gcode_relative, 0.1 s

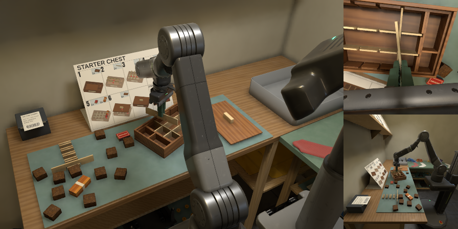R 612 -115 962, 0 0 -100, -50 86 0, 3. Base. Camera -312 363 1741, 69 -40 -60, -48 -88 2

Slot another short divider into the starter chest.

G91 G1 X-2.5 Y-17.7 Z-5.1 A-0.2 B0.1 C-2.3 S0.0
